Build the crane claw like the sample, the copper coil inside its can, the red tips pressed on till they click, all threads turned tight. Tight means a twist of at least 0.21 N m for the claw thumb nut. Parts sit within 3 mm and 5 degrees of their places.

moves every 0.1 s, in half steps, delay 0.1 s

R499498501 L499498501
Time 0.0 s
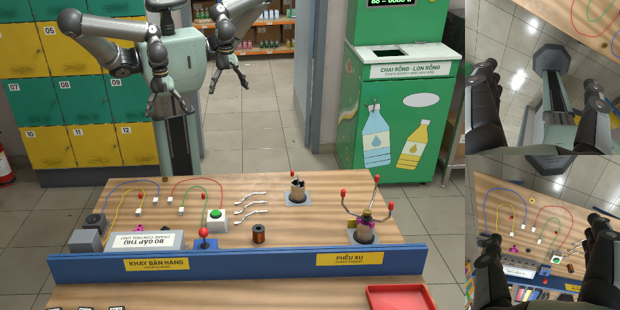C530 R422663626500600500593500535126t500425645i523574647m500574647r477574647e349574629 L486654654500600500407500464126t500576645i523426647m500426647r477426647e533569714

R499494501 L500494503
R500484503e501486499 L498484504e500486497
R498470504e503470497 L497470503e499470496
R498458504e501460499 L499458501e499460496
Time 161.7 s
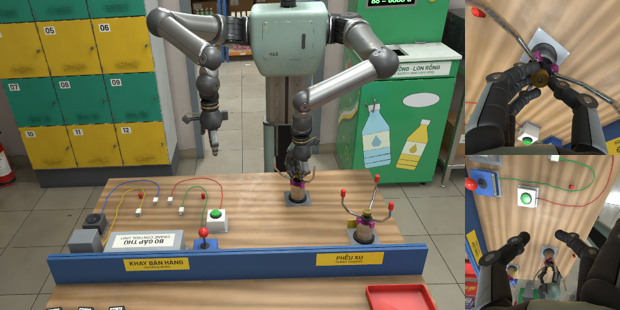C530 R472671560500600500480500598038t500471645i523603629m500527646r477603629e432576618 L549717580498600505534506406020t500516644i523487645m500478647r477492644e614608578

L497498506500606500500t500489496i500503499
L498498507500606500500t500492497i500502499m500514496r500498500e462470497
L500498508501606501500
L501498507501606501500r500498501
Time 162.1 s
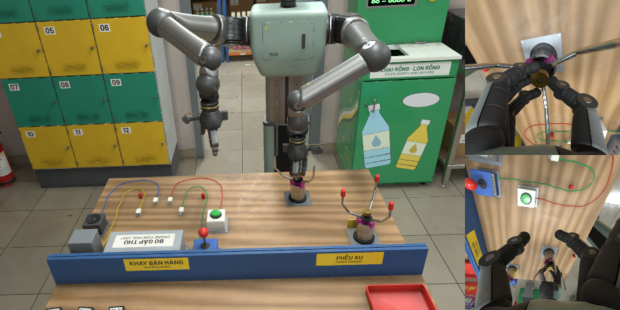C530 R472671561500600500480500598038t500471645i523603629m500527646r477603629e432576618 L548717581503600505455506411020t500516644i523487645m500478647r477491644e607601577

L502498509500606500500
L504498507499606501500e467466503
L505498506500582500500
L504498504500540500500
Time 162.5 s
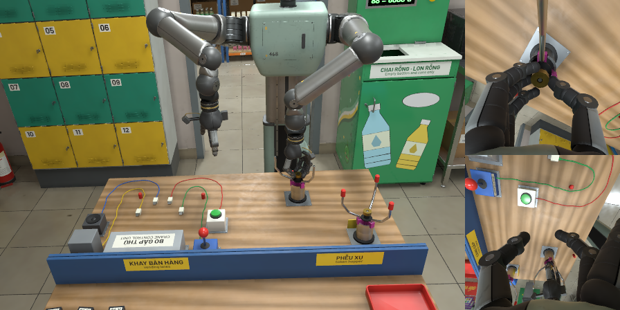C530 R472671561500600500480500598038t500471645i523603629m500527646r477603629e432576618 L548717582505600502407506463021t500516644i523487645m500478647r477490645e600595578

Lt500490496r500501499
Lt500489496i500503499
Lt500488495i500504499m500515495r500502499
L506498503500508500500t500477489i500509497m500521493r500507498
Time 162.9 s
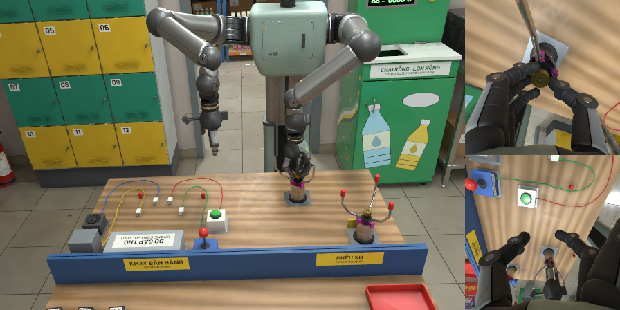C530 R472671560500600500480500598038t500471645i523603629m500527646r477603629e432576618 L548717582505600502406506467020t500516644i523488645m500478647r477491644e600595578

L507498505500522500500t500466479i500516493m500528489r500514494
L505498506500534500500t500464477i500516493m500529488r500514494
L508498506500538500500t500464476i500511495m500532486r500510495
L511498506500536500500i500502500m500536484r500505498
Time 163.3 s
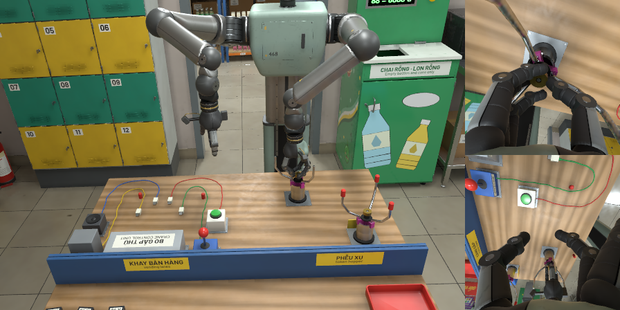C530 R472671560500600500480500598038t500471645i523603629m500527646r477603629e432576618 L548717582505600501401505485019t500513643i523499641m500476648r477503639e599594578

L511496506500536500500t500466477e507504499
L513498505500538500500e519516497
L513498505501538501500e521518497
L513498505500538500500e514510498
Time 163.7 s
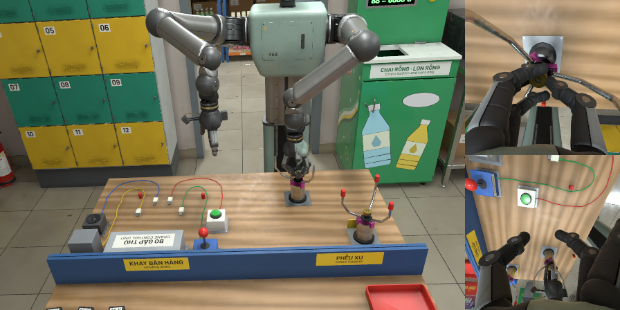C530 R472671561500600500480500598038t500471645i523603629m500527646r477603629e432576618 L548717582505600500401505516018t500513643i523499641m500476648r477507638e601595578

L514498503500538500500e510508499
L513498502500538500500i500500501m500537483r500499500e517510498
L513498502500536500500e517510498
L514498501500536500500
